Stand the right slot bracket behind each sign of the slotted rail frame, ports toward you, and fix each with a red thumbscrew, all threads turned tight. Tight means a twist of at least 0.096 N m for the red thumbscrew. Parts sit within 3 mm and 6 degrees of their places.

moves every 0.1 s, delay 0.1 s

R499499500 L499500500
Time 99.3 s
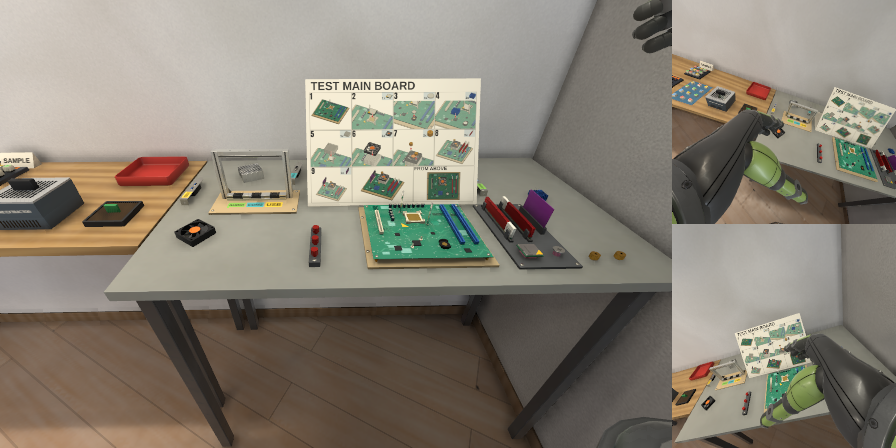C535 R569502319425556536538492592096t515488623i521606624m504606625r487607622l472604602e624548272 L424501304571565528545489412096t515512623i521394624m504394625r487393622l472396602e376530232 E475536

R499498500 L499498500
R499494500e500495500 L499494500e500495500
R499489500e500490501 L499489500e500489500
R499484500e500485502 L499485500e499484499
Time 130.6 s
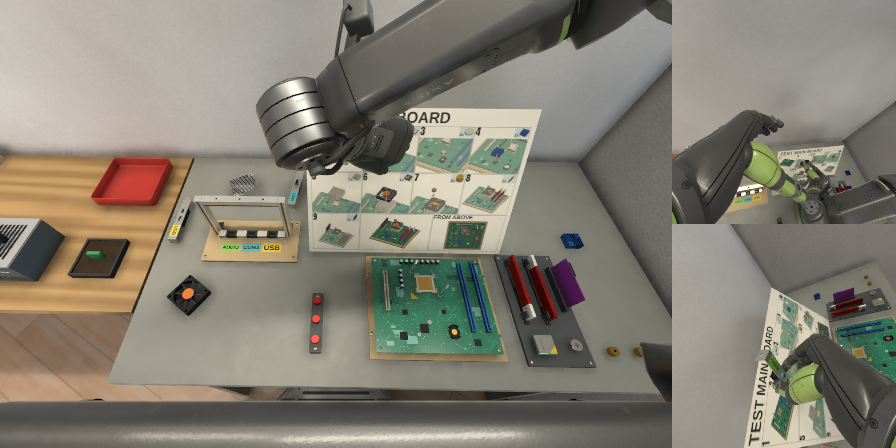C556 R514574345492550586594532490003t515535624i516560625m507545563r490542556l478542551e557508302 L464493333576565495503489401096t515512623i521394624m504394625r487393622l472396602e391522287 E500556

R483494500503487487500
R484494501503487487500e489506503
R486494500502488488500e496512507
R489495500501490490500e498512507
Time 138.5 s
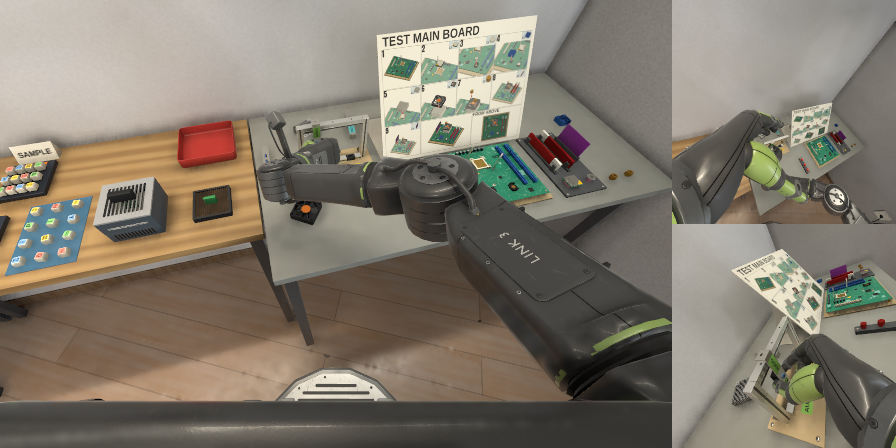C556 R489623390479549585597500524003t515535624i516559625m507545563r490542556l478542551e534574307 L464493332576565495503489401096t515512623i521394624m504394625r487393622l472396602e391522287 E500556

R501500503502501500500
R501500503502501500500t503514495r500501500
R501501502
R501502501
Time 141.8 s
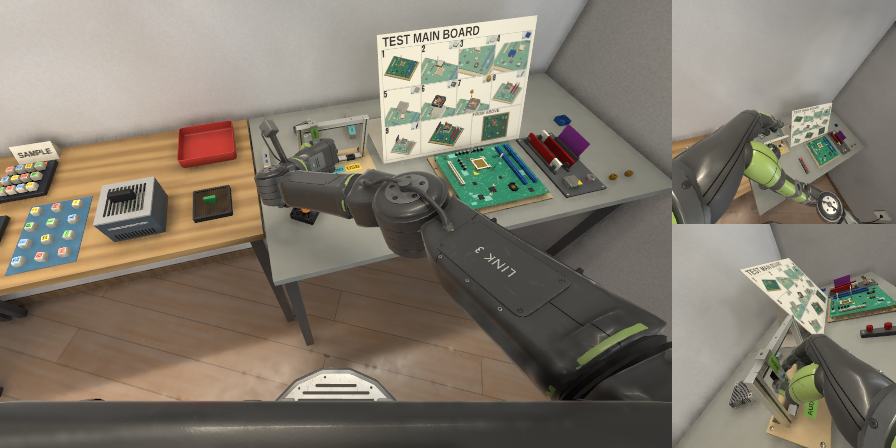C556 R489627393484549586597490524003t516535624i516559625m507545563r490543556l478542551e527577304 L464493333576565495503489401096t515512623i521394624m504394625r487393622l472396602e391522287 E500556

R501498498499500501500
R502497498
R502496499500501502500
R501494499500502505500
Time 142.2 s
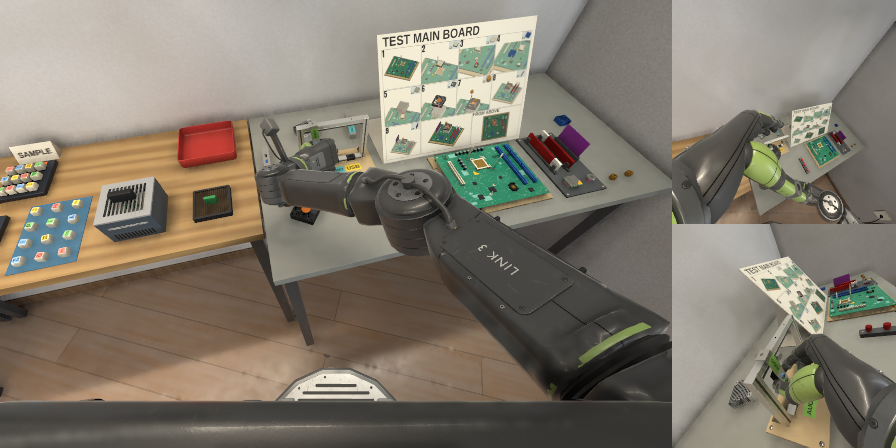C556 R489626393484549585597492524003t515535624i516560625m507545563r490543556l478542551e528577304 L464493333576565495503489401096t515512623i521394624m504394625r487393622l472396602e391522287 E500556

R500495498500502505500
R502500498
R501503498
R501503498
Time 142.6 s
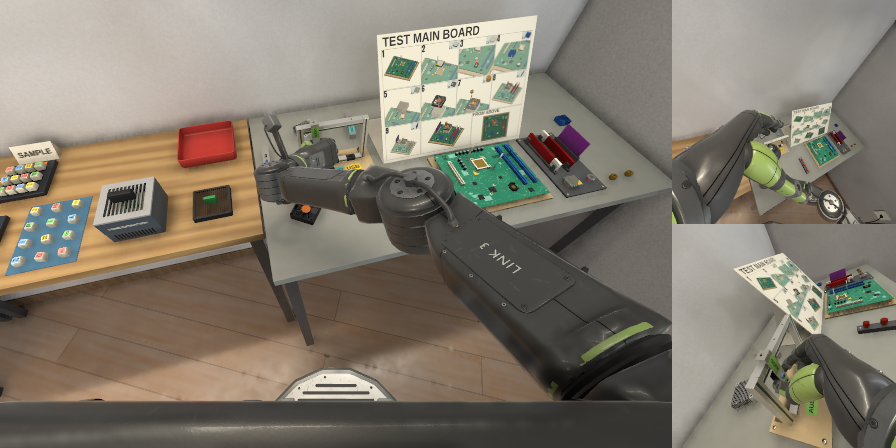C556 R489626393483548586598496521003t515535624i516560625m507545563r490543556l478542551e528576304 L464493332576565495503489401096t515512623i521394624m504394625r487393622l472396602e391522287 E500556

R501503499
R501503500499500500500
R501502500498500500500
R502502500498500500500
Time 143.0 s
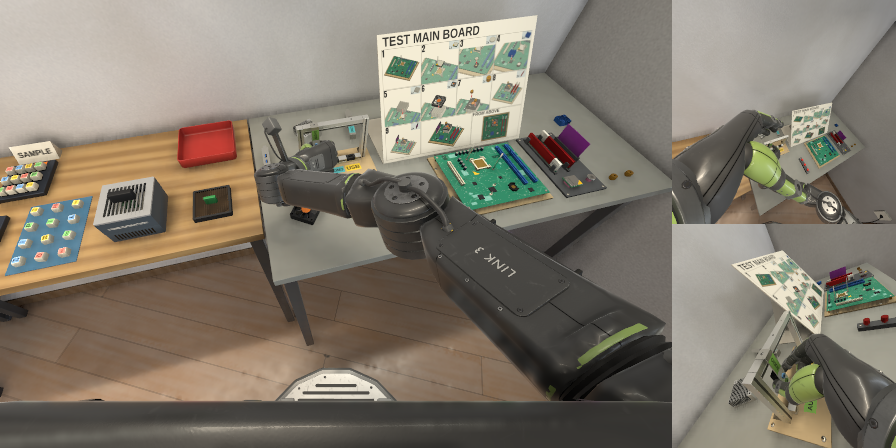C556 R488628393483549585598497521003t516535624i516560625m507545563r490543556l478542551e527577303 L464493333576565495503489401096t515512623i521394624m504394625r487393622l472396602e391522287 E500556

R501502499498500500500
R501501499
R502498499500500500500
hold
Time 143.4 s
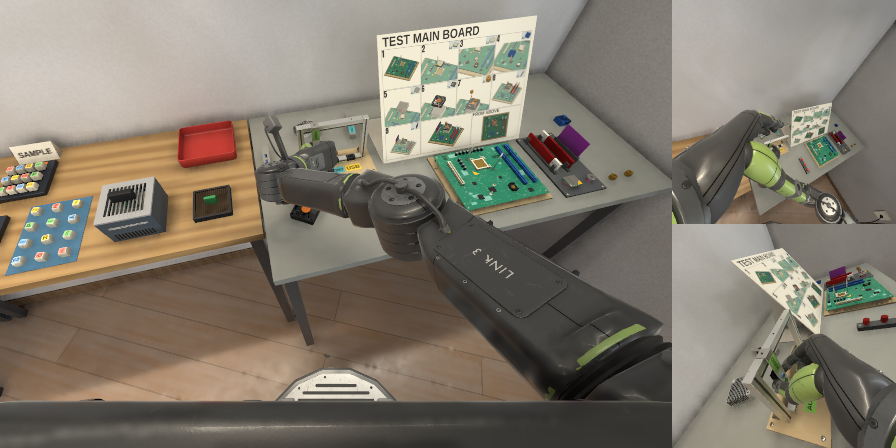C556 R489629393483551584598497521003t516535624i516559625m507545563r490543556l478542551e525578303 L464493333576565495503489401096t515512623i521394624m504394625r487393622l472396602e391522287 E500556

hold
hold
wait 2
Rt500509497i502491497
R501499498t500502499i500498499
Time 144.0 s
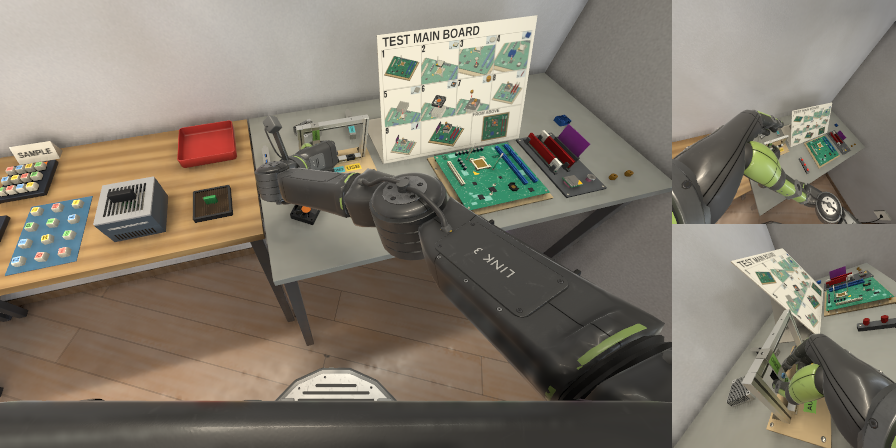C556 R489628393483551584598497521004t516534624i516560625m507545563r490543556l478542551e526577303 L464493333576565495503489401096t515512623i521394624m504394625r487393622l472396602e391522287 E500556

Rt500498500i500502500
Rt500497500i499504500
Rt500493500i500506500m500500501r500500501l500500501
Rt499494500m500499505r500497503l500498504
R501498499i500503500m500499504r500498506l500499503
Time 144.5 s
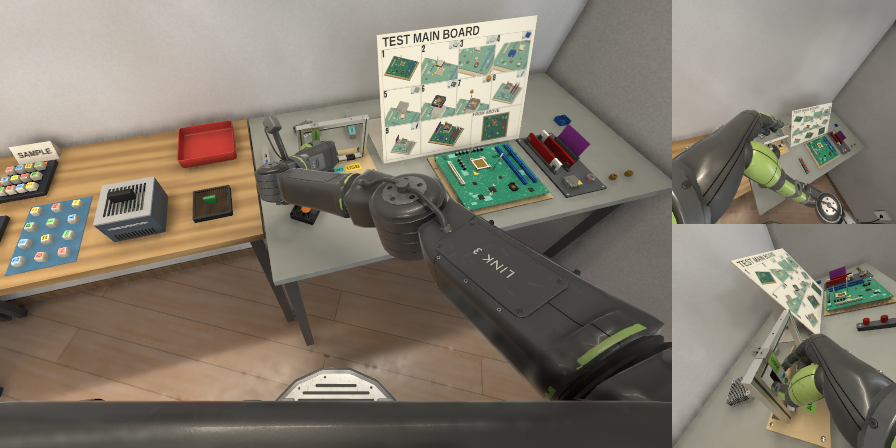C556 R489629393483551584598497521010t516530624i515565625m507545563r490543556l478542551e526577303 L464493333576565495503489401096t515512623i521394624m504394625r487393622l472396602e391522287 E500556

Rm500499507r500499504l500499504
Rm500500504r500500503
Rt499497500m500501504r500500502l501498504
Rm500500502
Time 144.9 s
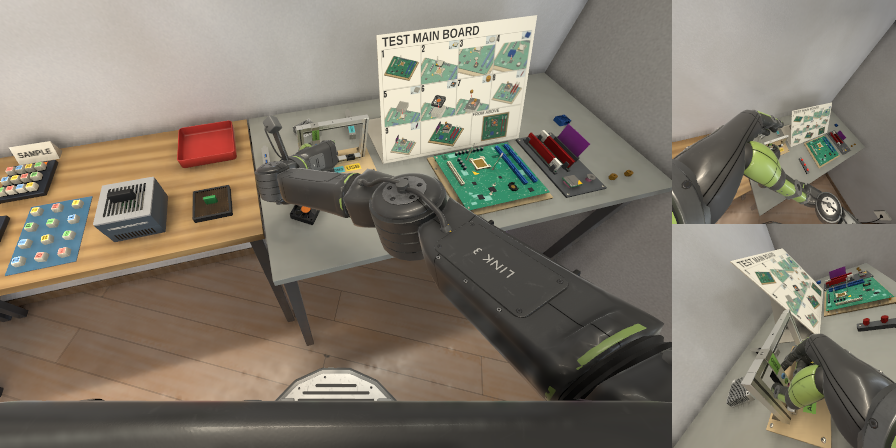C556 R489628393483551584598497521012t515529624i515567625m507544570r490541562l478540556e526577303 L464493333576565495503489401096t515512623i521394624m504394625r487393622l472396602e391522287 E500556

Rt499496501m500500502r500500502l501499503
Rm499500502r500500502
R501498497t500495501m499500502r500500502
R501497495t500495501r500500502l500500501
R502493490
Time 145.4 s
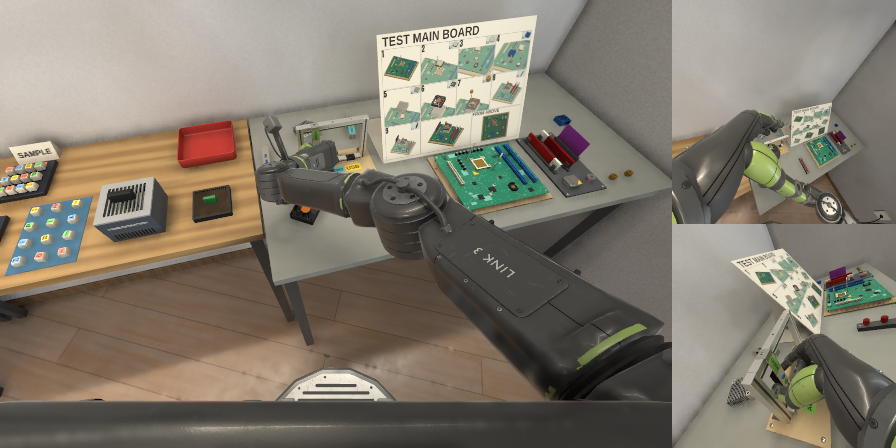C556 R489628393483551584598497521012t515528624i515567625m506544573r490541565l479539559e527577304 L464493333576565495503489401096t515512623i521394624m504394625r487393622l472396602e391522287 E500556

R505488480499500500500m500500501r500499501
R510482471t500492500i499503500e535495514
R519477466498500499500t500497500
R526474464496501499500t501499500i500503500
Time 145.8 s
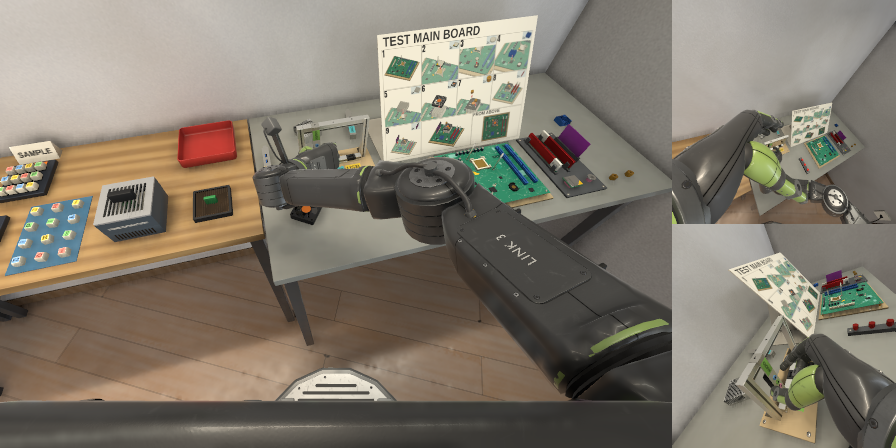C556 R490624385483552584598497522017t515523625i515567625m506543574r490540566l479539560e536575308 L464493332576565495503488401096t515512623i521394624m504394625r487393622l472396602e391522287 E500556

R534474467495501499500t500502500e544477512
R540475470494500498500e542465511
R545477474493500498500e538454509
R547478476493501498500e535449505
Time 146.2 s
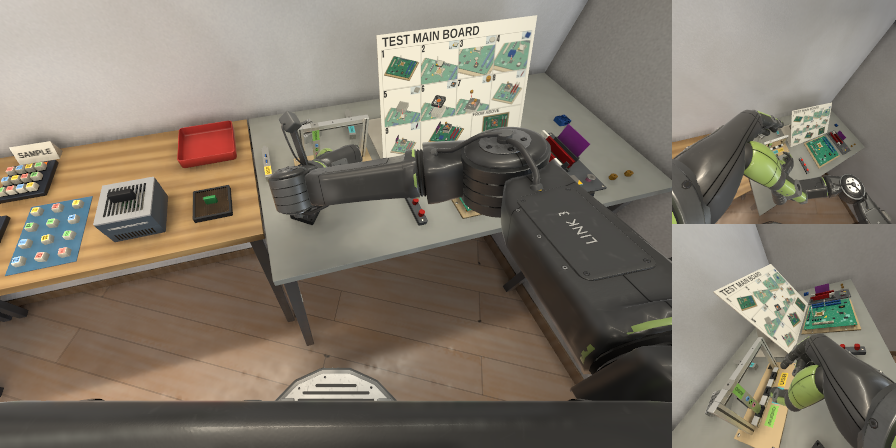C556 R505613370484559579597497523019t515523625i515570625m506544574r490540566l479539560e559560313 L464493333576565495503489401096t515512623i521394624m504394625r487393622l472396602e391522287 E500556

R548478477492501498500e536453499
R548477477492501497500e535454494
R547476477492501498500e535449489
R546480474492501498500e537461485
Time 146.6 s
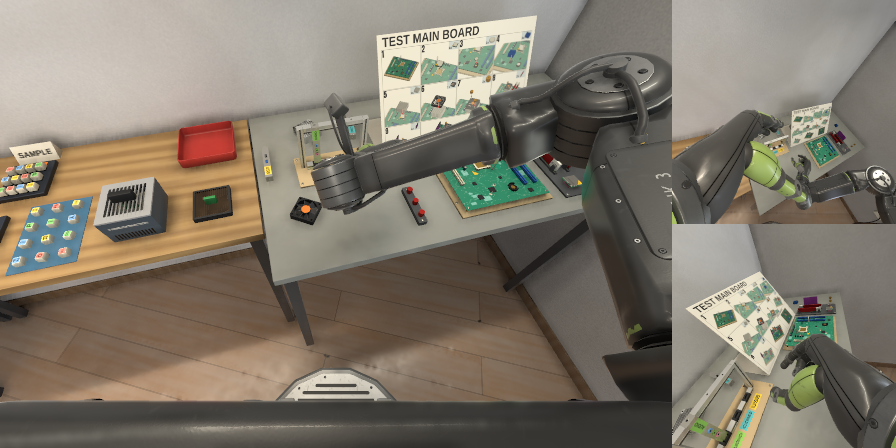C556 R522605361485566574597496523019t515523625i515570625m506544574r490540566l479539560e571544312 L464493332576565495503489401096t515512623i521394624m504394625r487393622l472396602e390522287 E500556

R544475473492501498500
R543475472492501498500
R541474470493501498500
R539474469494500498500
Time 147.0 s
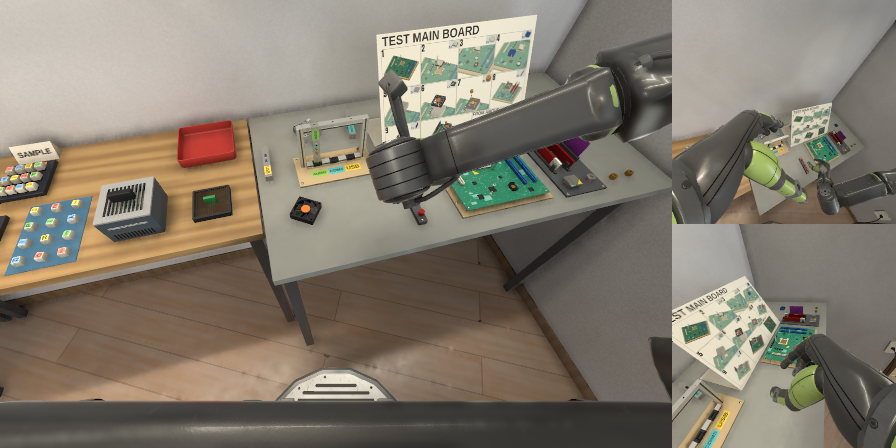C556 R542594348488575565597496523019t515523625i515570625m506544574r490540566l479539560e593528301 L463493333576565495503489401096t515512623i521394624m504394625r487393622l472396602e390522287 E500556

R537473469494500499500
R535474469494501499500
R529477473495501498500
R521482479496500499500
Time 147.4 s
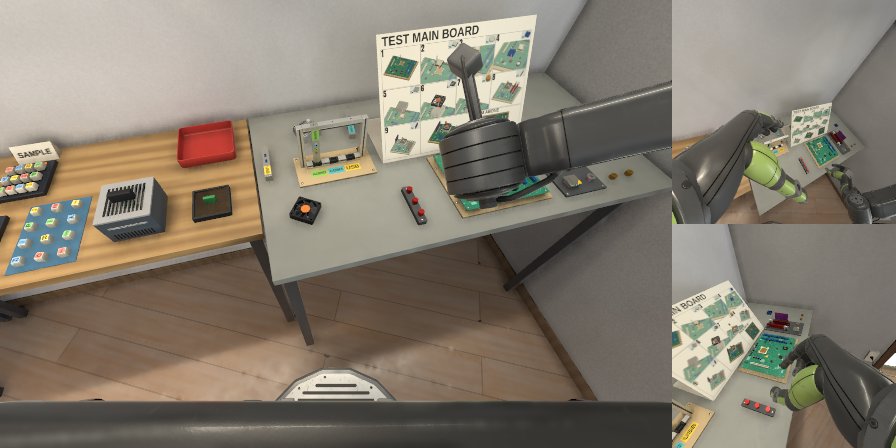C556 R556584336489580559597496523019t515523625i515570625m506544574r490540566l479539560e605523290 L463493333576565495503489401096t515512623i521394624m504394625r487393622l472396602e390522287 E500556

R512489487497500499500
R506494493
hold
hold
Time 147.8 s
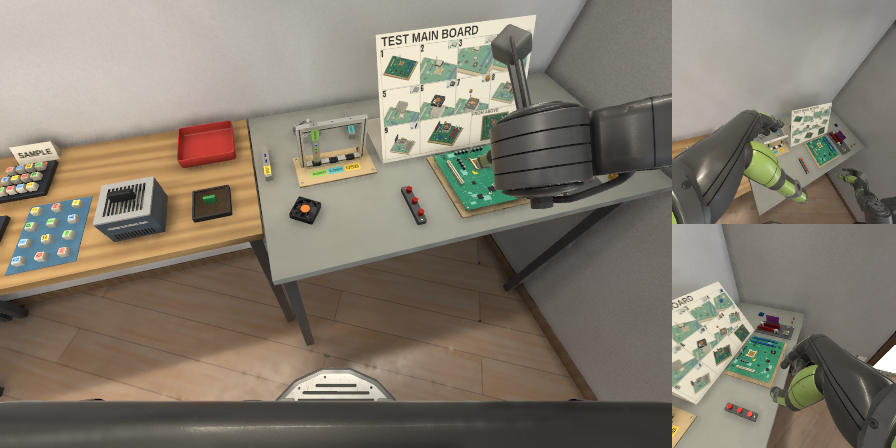C556 R562579330490582556597496523019t515523625i515570625m506544574r490540566l479539560e612521283 L463493333576565495503489401096t515512623i521394624m504394625r487393622l472396602e390522288 E500556

hold
hold
hold
hold
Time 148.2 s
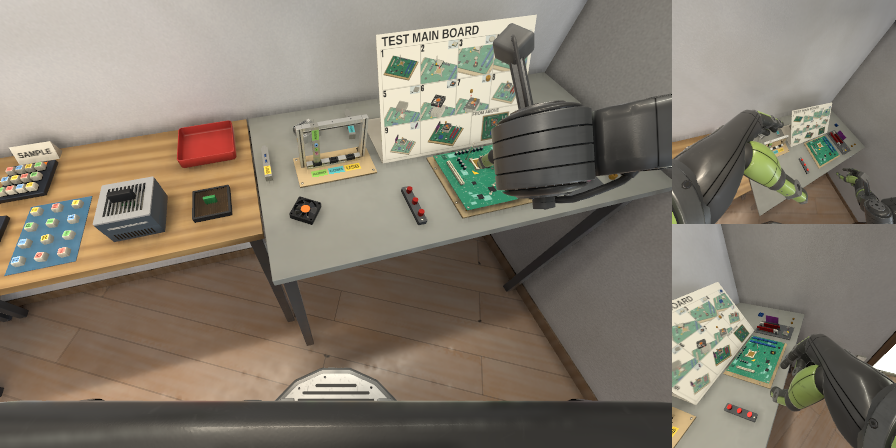C556 R562579330491582556597495523019t515523625i515570625m506544574r490540566l479539560e612521282 L463493333576565495503489401096t515512623i521394624m504394625r487393622l472396602e390522287 E500556

R500500499
hold
hold
hold
B502498501
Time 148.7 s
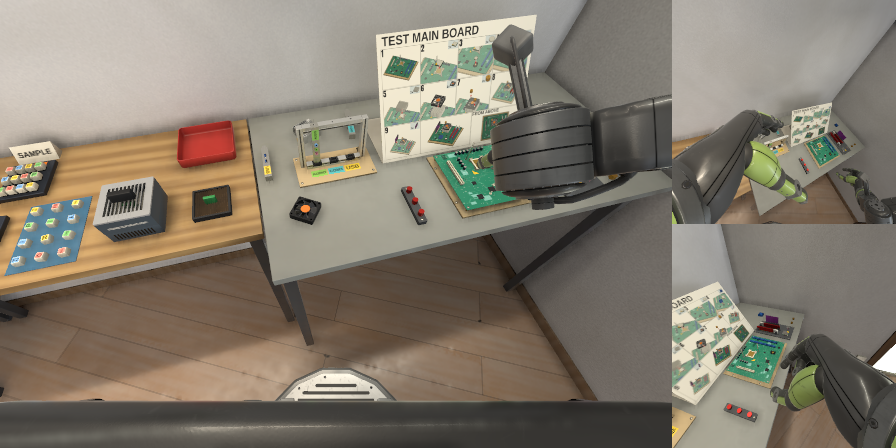C556 R562579330491582556597495523019t515523625i515570625m506544574r490540566l479539560e612522283 L463493333576565495503489401096t515512623i521394624m504394625r487393622l472396602e390522287 E500556

B506493504
B512485508
B518477511
B524469514
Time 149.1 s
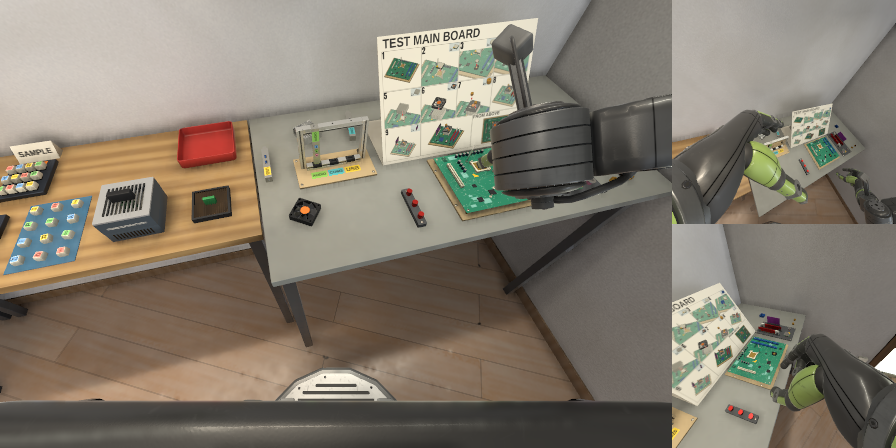C556 R562579330491582556597495523019t515523625i515570625m506544574r490540566l479539560e613522284 L463493333576564495503489401096t515512623i521394624m504394625r487393622l472396602e392522289 E500556

B529463517
B534458521
B538455523
B541451525
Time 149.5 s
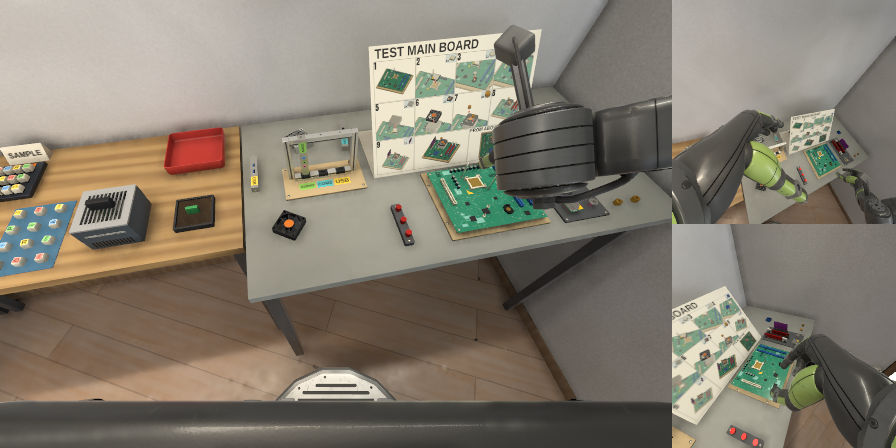C556 R562579330491582556597495523019t515523625i515570625m506544574r490540566l479539560e614522286 L464493333576565495503489401096t515512623i521394624m504394625r487393622l472396602e393522289 E500556

B543448526
B544447527
B544447527
B544447526
